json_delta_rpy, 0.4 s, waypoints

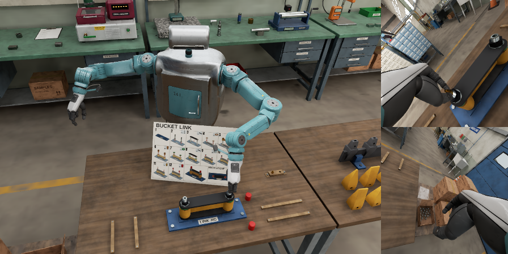R 521 -423 272, 0 0 -100, 99 -14 0, 26, tips 15 19 124, 15 75 125, 6 44 74. L 615 372 160, 0 0 -100, -96 -30 0, 0, tips 15 -36 124, 17 -57 125, 6 -43 71. Base. Camera 1417 432 1118, -75 -23 -62, -31 95 2

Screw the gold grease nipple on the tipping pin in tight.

{"right": {"position": {"x": 0.0, "y": -0.1, "z": -0.1}, "rotation": {"roll": -0.1, "pitch": -0.2, "yaw": -0.5}, "thumb": {"thumb_x": 0.0, "thumb_y": 0.4, "thumb_z": 0.0}, "index": {"index_x": 0.0, "index_y": -0.1, "index_z": 0.0}, "middle": {"middle_x": 0.0, "middle_y": 0.2, "middle_z": -0.7}}, "left": {"position": {"x": 0.1, "y": -0.4, "z": 0.2}, "rotation": {"roll": -0.4, "pitch": -0.3, "yaw": -20.6}, "thumb": {"thumb_x": 0.6, "thumb_y": -7.9, "thumb_z": -3.0}, "index": {"index_x": -0.1, "index_y": 7.1, "index_z": -3.0}, "middle": {"middle_x": 0.0, "middle_y": -0.1, "middle_z": -4.9}}, "base": {"forward": 0.0, "left": 0.1, "turn_left": 0.0}}
